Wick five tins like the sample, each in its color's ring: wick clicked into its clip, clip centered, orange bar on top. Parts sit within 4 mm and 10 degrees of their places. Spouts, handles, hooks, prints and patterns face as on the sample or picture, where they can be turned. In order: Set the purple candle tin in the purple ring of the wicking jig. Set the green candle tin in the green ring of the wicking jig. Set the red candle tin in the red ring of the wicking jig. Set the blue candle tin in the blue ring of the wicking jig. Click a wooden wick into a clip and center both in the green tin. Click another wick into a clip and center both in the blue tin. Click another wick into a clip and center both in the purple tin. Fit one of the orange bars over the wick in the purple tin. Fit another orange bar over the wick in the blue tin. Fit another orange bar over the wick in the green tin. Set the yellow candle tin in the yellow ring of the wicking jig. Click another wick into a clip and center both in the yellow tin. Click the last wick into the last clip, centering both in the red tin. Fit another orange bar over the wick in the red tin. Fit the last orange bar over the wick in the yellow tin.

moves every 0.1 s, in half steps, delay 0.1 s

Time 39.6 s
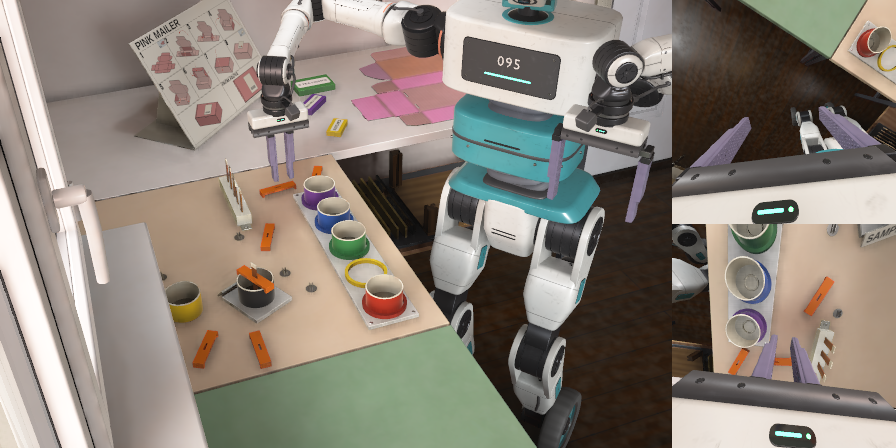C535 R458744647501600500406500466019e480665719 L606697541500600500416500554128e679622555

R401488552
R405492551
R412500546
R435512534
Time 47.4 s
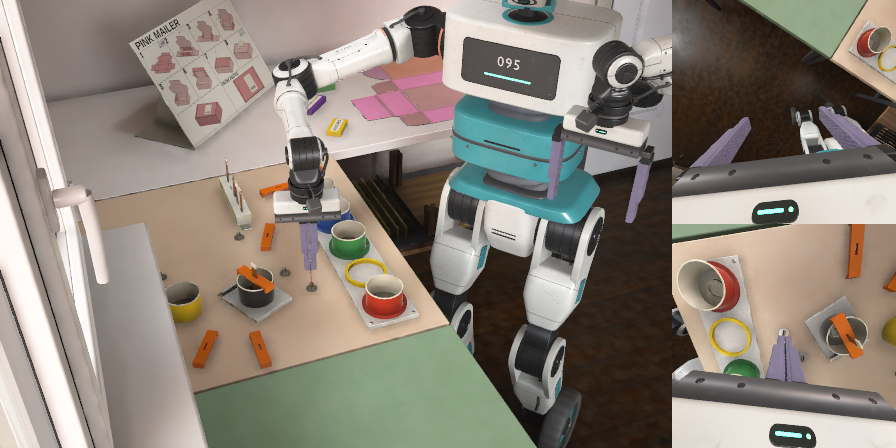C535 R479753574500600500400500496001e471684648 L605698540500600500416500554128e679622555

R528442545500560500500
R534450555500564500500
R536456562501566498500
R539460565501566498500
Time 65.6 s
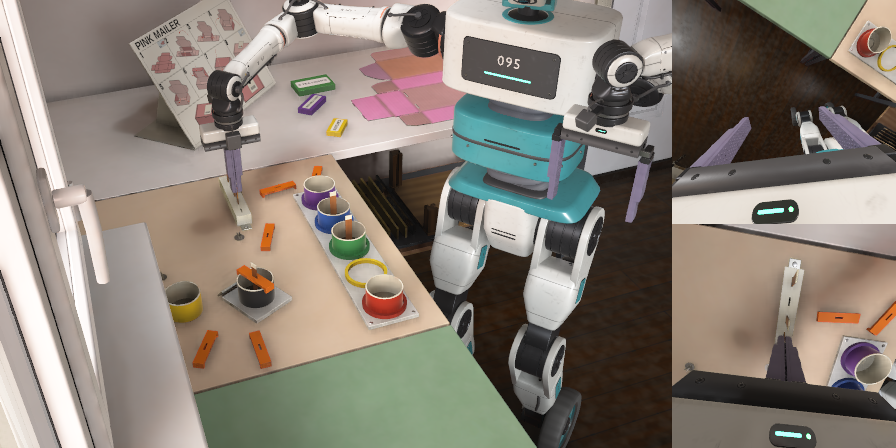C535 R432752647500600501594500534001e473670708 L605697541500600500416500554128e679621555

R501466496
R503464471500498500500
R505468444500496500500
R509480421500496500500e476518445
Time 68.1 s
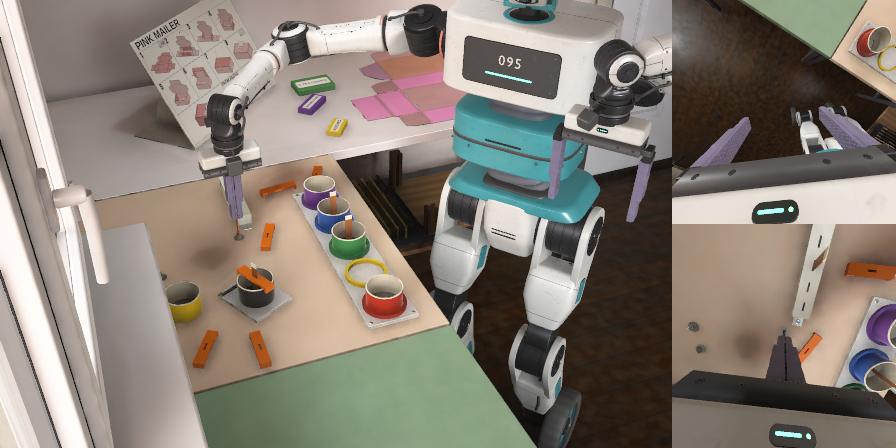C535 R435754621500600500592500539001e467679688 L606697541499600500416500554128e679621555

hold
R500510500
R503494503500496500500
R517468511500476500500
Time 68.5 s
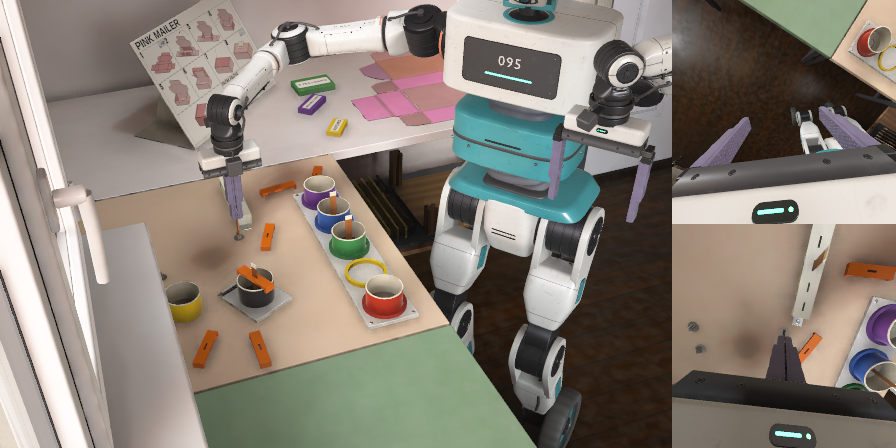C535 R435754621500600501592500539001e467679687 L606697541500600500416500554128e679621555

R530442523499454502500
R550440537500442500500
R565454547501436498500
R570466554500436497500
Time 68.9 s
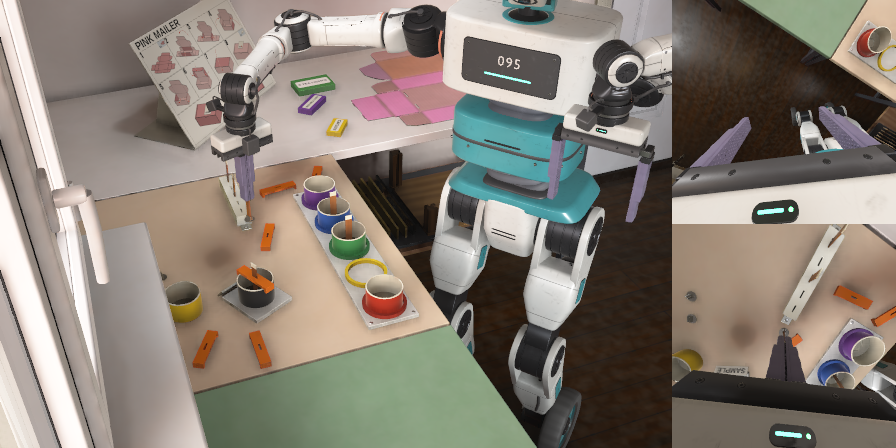C535 R444743627499600501573500569001e469675695 L606697541500600500416500554128e679621555

R574472555500436497500
R576476556500436500500
R576480556501436498500
R576484556501436498500
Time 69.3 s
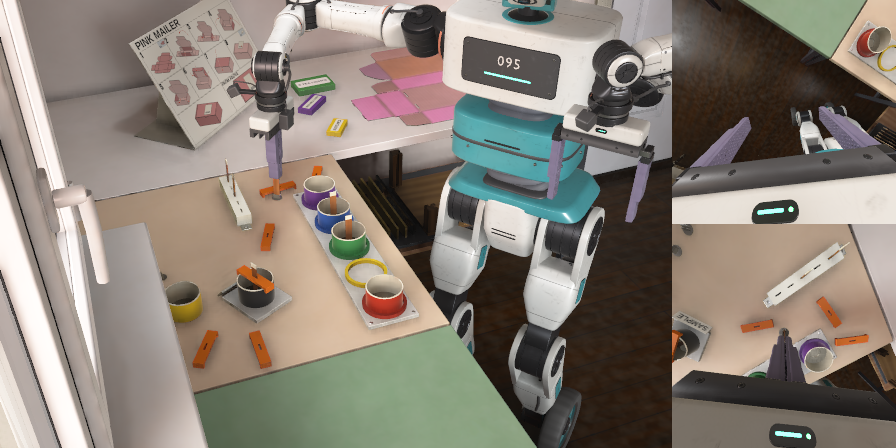C535 R460737639498600500532501595001e475667711 L606697541500600500416500554128e679621555

R576486556500436497500e545472562
R574492555500438497500
R568498550501442498500
R550510537501456498500
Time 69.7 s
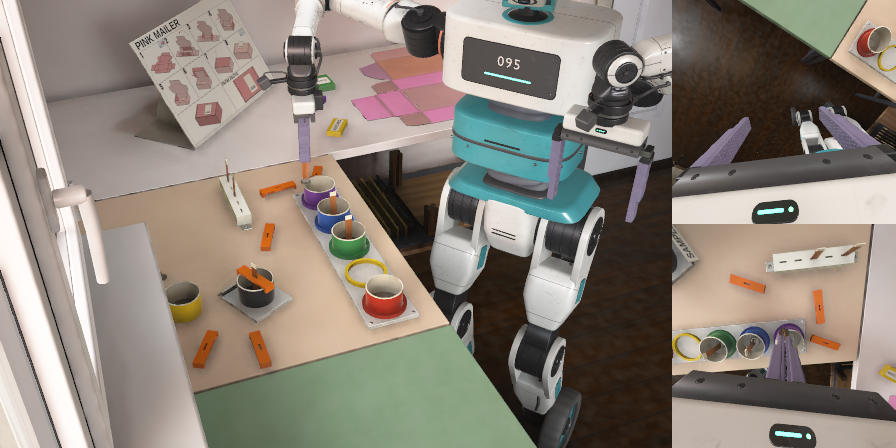C535 R476735651499600499484501599001e485661724 L606697541500600500416500554128e679622555

R529518519501472498500
R511514509501486498500
R503508503
hold
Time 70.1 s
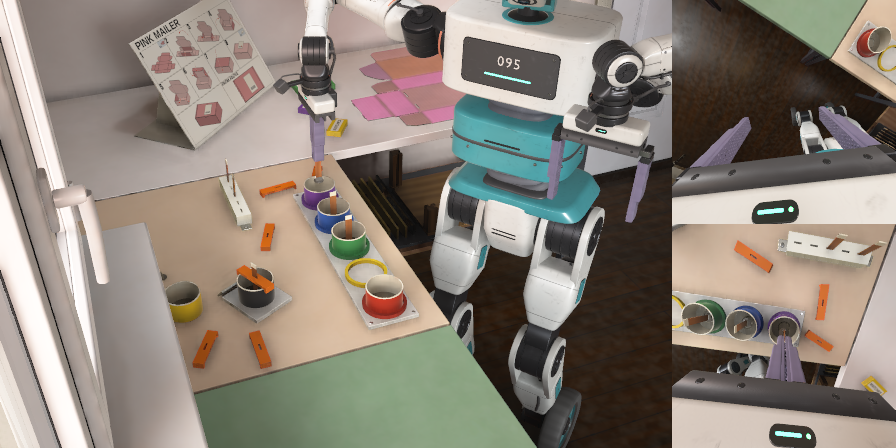C535 R481737655499600500466500594001e489658729 L605697541500600500416500554128e679622555

hold
hold
R499514502
R499528502
R500542500
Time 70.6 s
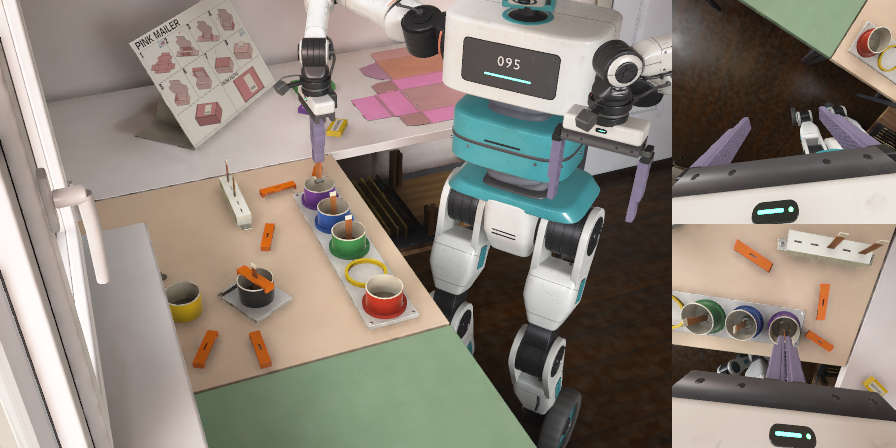C535 R481739655499600500466500594001e489657729 L606697541500600500416500554128e679622555

R500548500
R500542500
R500532500
R500518500
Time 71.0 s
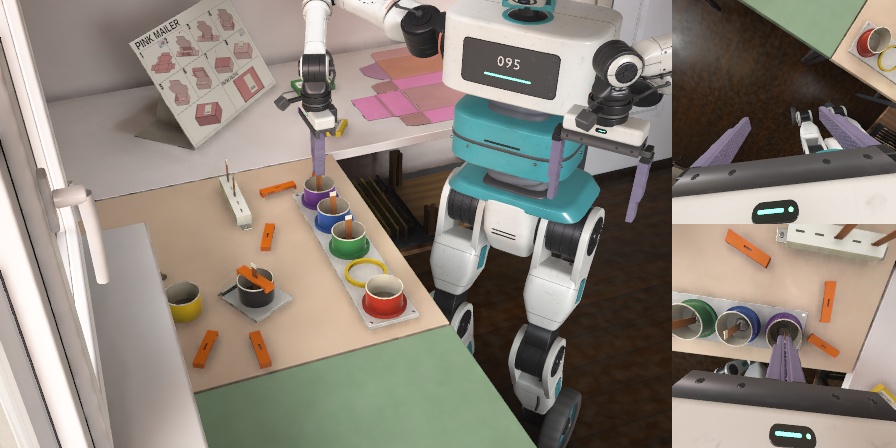C535 R481748655499600500466500594001e487658726 L605697541500600500416500554128e679622555

R500508500500498500515
hold
hold
hold
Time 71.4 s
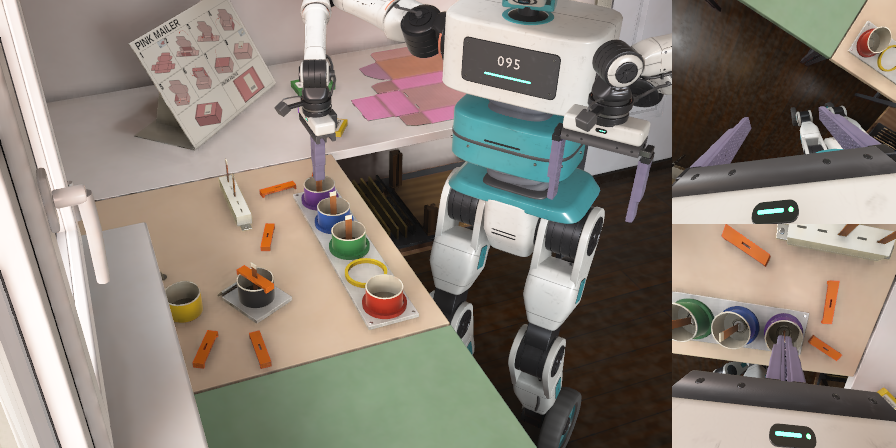C535 R481751655499600500466500594001e486658726 L606697541500600500416500554128e679622555

hold
hold
hold
hold
R500490500
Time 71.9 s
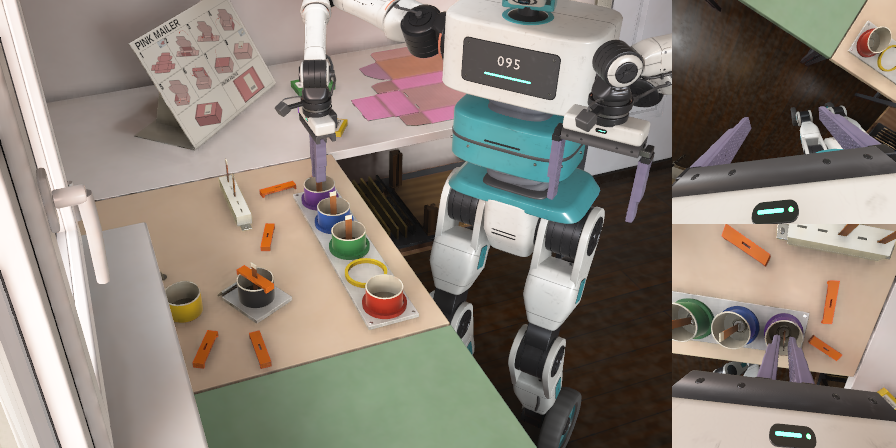C535 R481751655499600500466500594016e486658726 L606697541500600500416500554128e679622555

R500480500
R500470500
R499464502500498500500
R498456512500480500500e522496521
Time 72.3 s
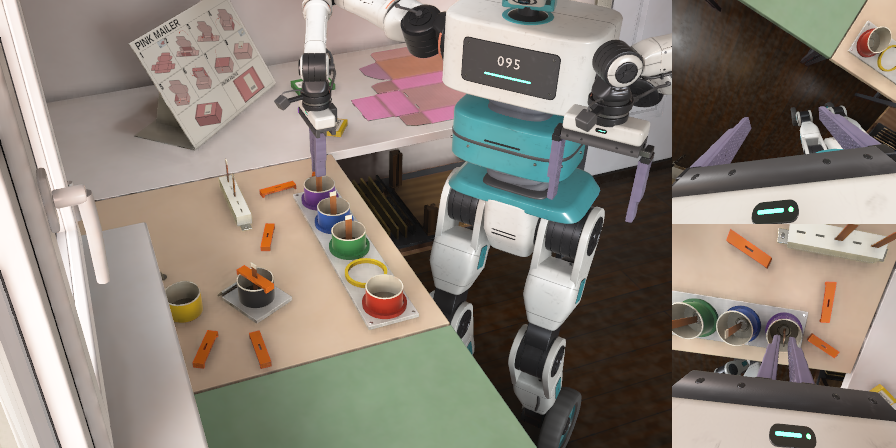C535 R481746655499600500465500594016e487658727 L606697541500600500416500554128e679622555

R498454521500460500522e531494529
R495478540500450500500
R495508556501446498500
R494534563501444498500
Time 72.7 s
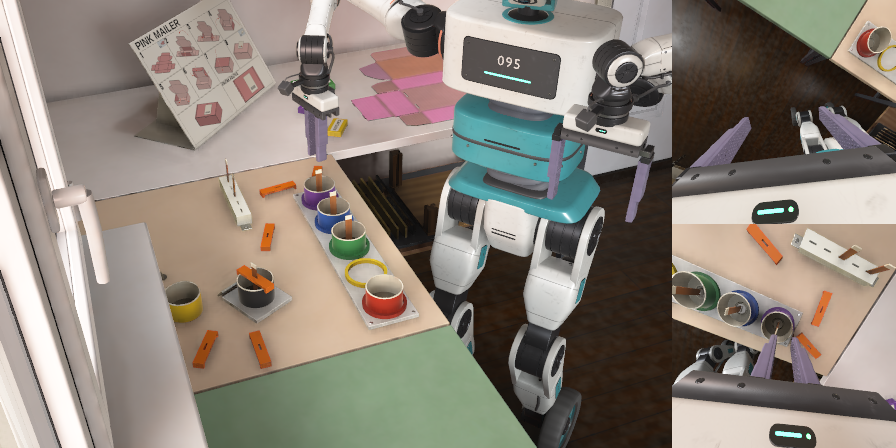C535 R480739661499600499439500579036e494655733 L606697541500600500416500554128e679621555

R492550562500442500500
R492556559500440500500
R492558556500438500500e520488507
R493558552502442501500e512494505
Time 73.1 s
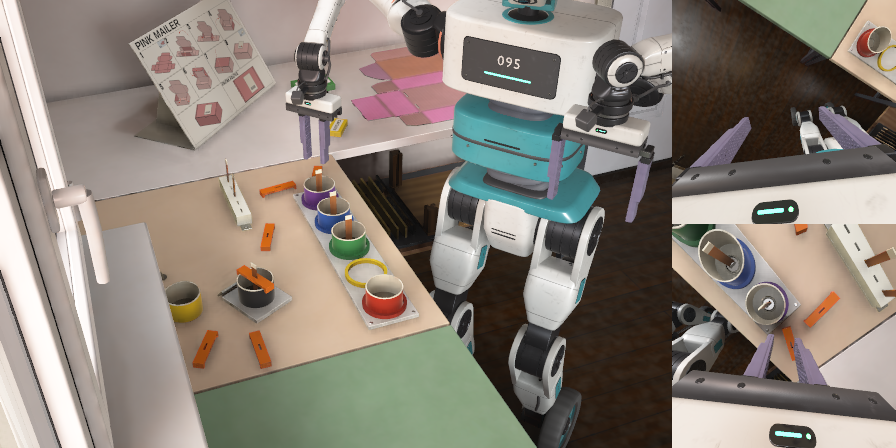C535 R479750675500600500411500546038e503650738 L606697541500600500416500554128e679621555

R495556543502448501500e502498501
R498544527500460500500
R498532514500474500500
R499518504500486500500
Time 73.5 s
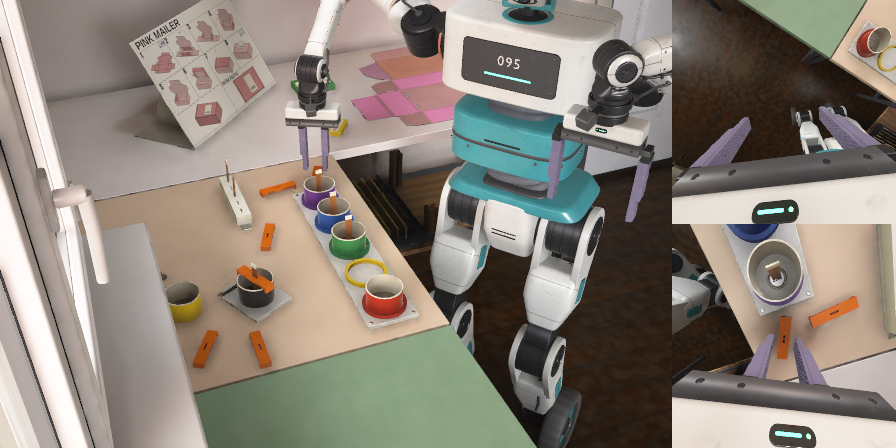C535 R478761683500600500401500512038e504649738 L605697541500600500416500554128e679621555

R500508500
hold
hold
hold
R500510500
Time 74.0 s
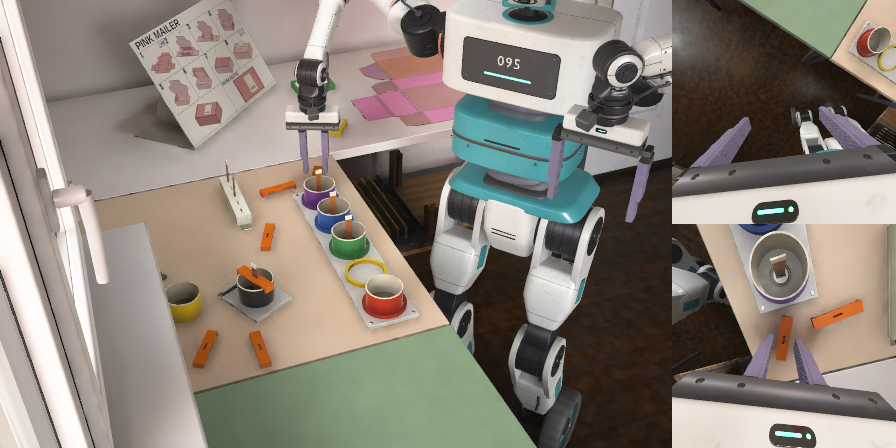C535 R478763683500600500400500508038e503649737 L606697541500600500416500554128e679621555

R500522500
R500524500
R502520501
R500512500
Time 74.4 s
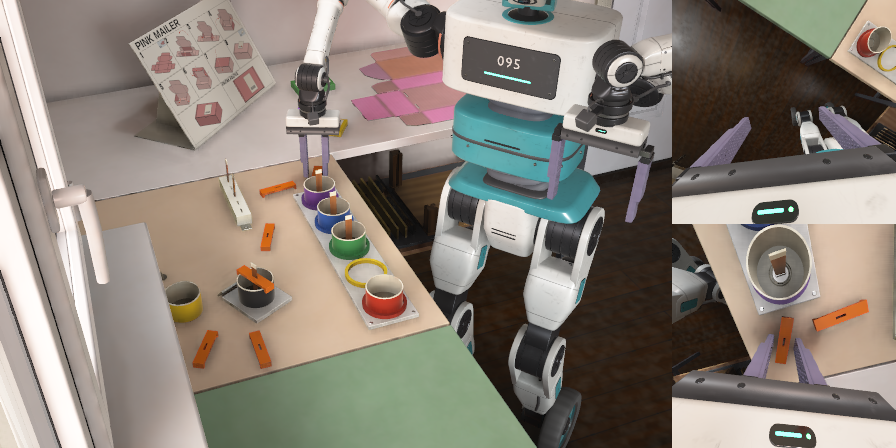C535 R478766683500600500400500509038e500650736 L605697541500600500416500554128e679621555

hold
R500500500
R500500500500500500474
hold
hold
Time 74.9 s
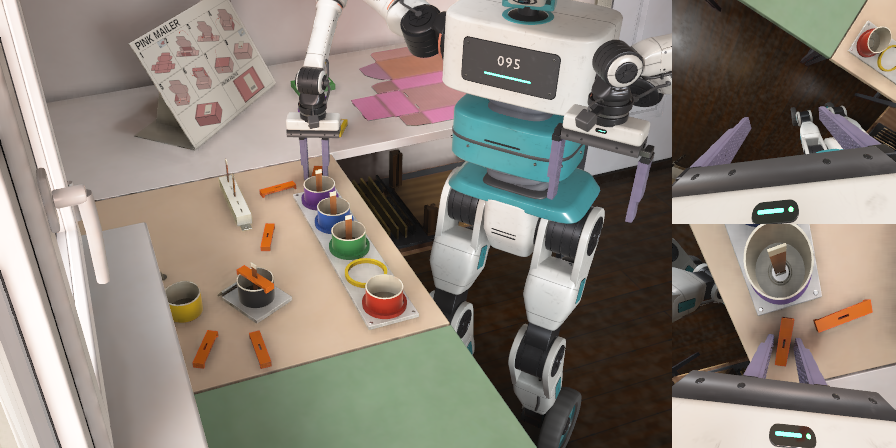C535 R478768683500600500400500509038e499651735 L606697541500600500416500554128e679621555

hold
hold
hold
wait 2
R500480497500514500500
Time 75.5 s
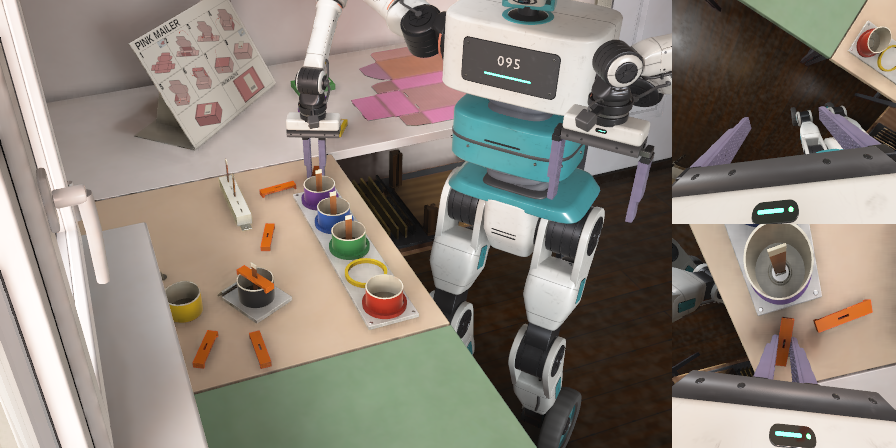C535 R478768683500600500400500509021e499651735 L605697541500600500416500554128e679621555

R501458496500528500500
R502438488500544500500
R502424479500556500500e530498515
R502422460500560500500e514508509
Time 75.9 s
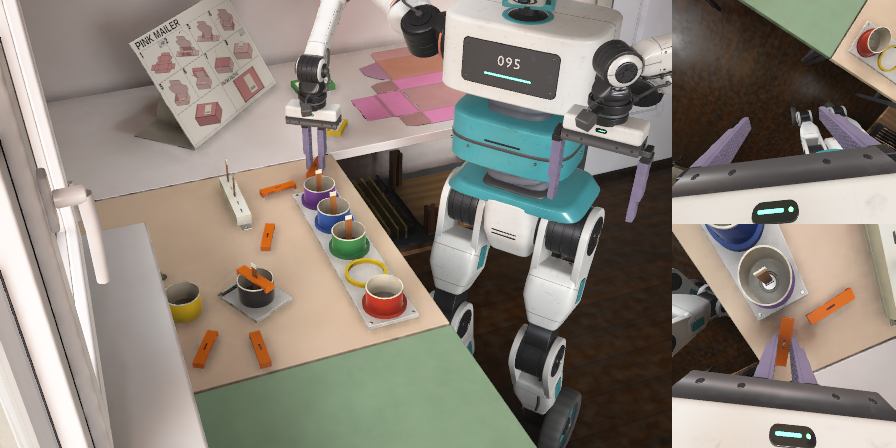C535 R478758681500600500406500534021e504649738 L606697541500600500416500554128e679621555

R504430446501562498500e487514497
R507442433501564498500e462522483
R509454421500564500500
R508474420500560500500
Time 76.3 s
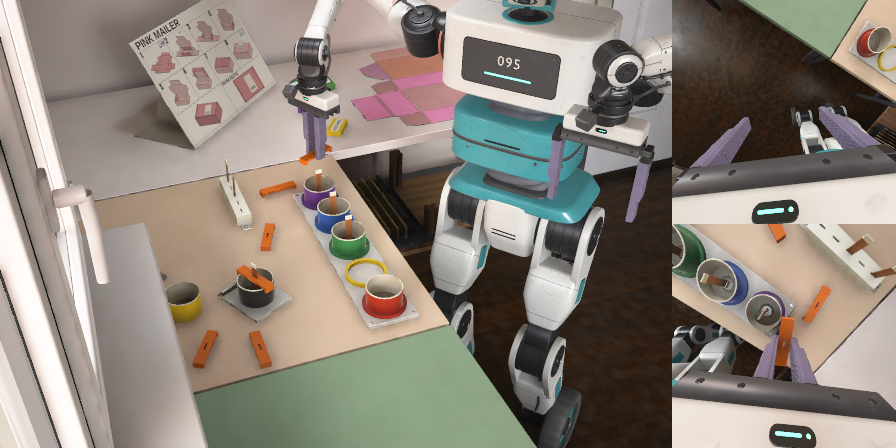C535 R480743668500600500432500573021e502652737 L605697541500600500416500554128e679621555

R508494426500556500500
R506512450500544500500
R504522477498528499500
R501518493497514500500
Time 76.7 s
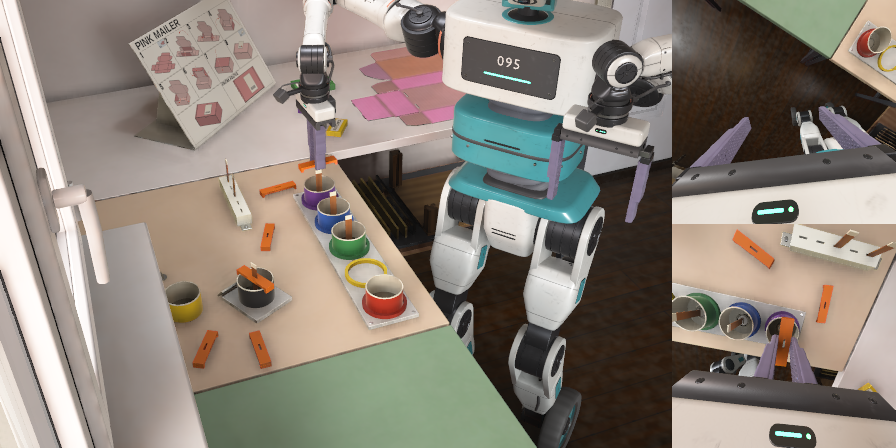C535 R481743655500600501462499593021e489658728 L605697540500600500416500554128e679621555

R500510500
hold
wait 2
R500502500
R500506500
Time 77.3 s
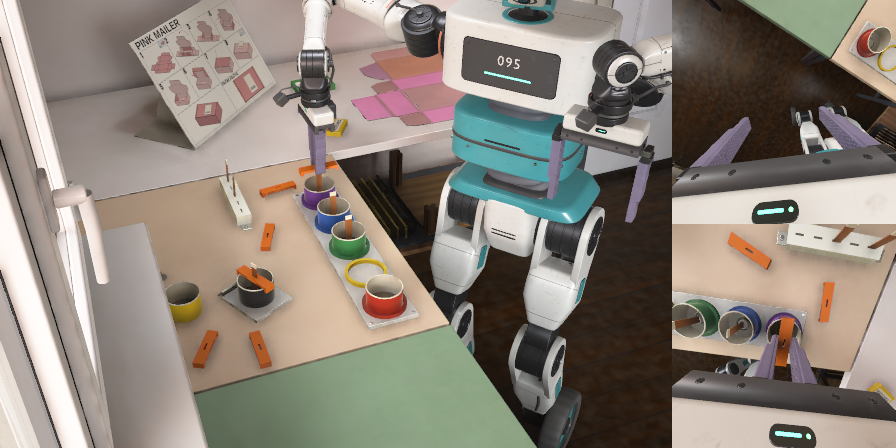C535 R481745655500600500466500594021e488658727 L606697541500600500416500554128e679621555

R500510500
R500512500
R500512500
R500512500
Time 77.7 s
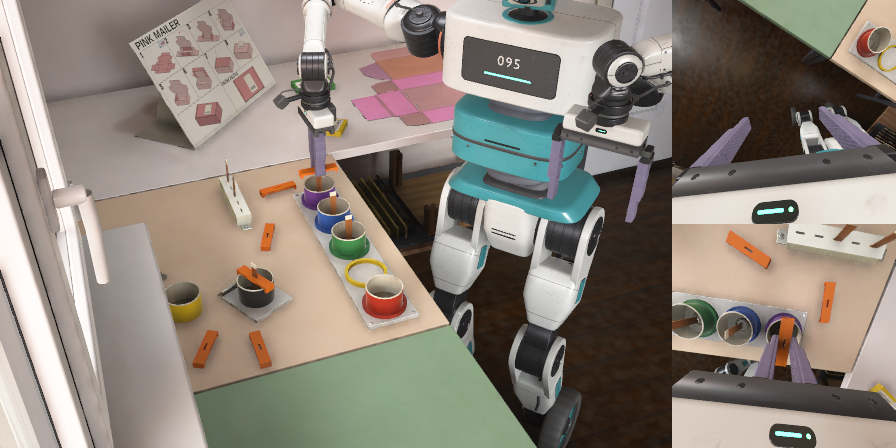C535 R481747655500600500466500594021e488658727 L605697541500600500416500554128e679621555

R500512500
R500510500
R500510500
R500512500
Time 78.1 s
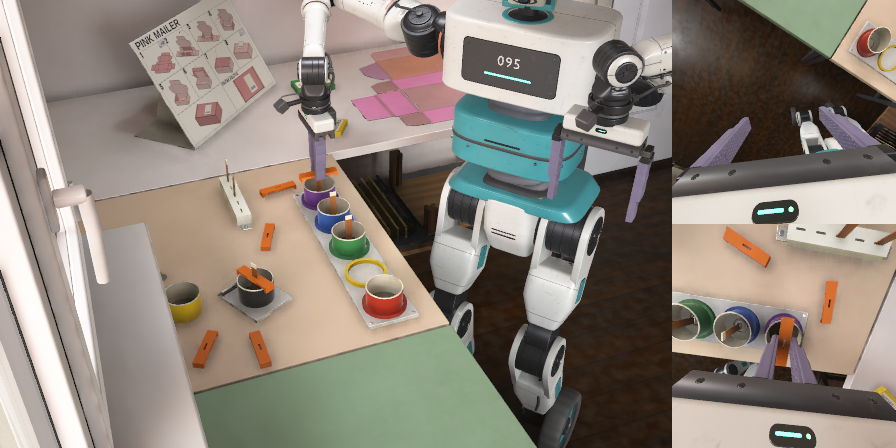C535 R481749655500600500466500594021e487658726 L605697541500600500416500554128e679621555

R500512500
R500510500
R500510500
R500512500
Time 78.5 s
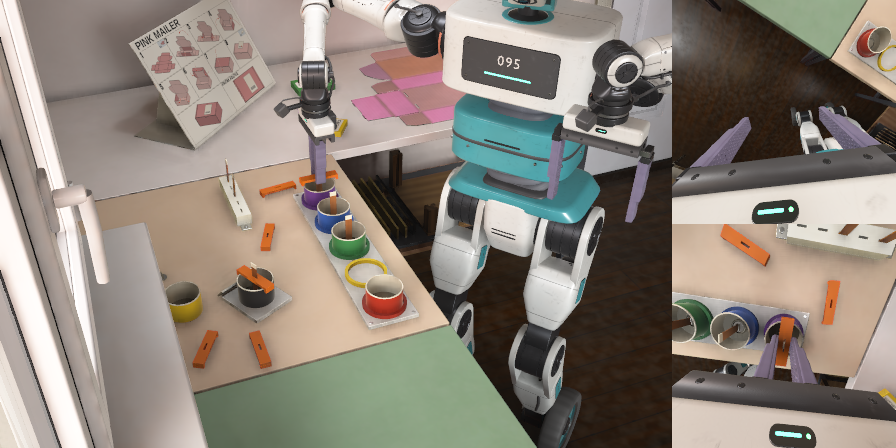C535 R481752655500600500466500594021e486659726 L605697541500600500416500554128e679621555

R500512500
R500510500
R500510500
R500508500
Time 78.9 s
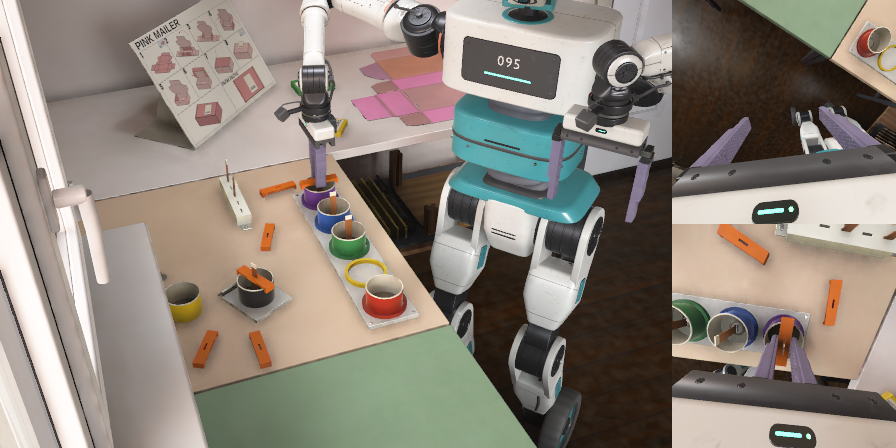C535 R481754655500600500466500594021e485659725 L605697541500600500416500554128e679621555

R500504500500500500512
hold
hold
hold
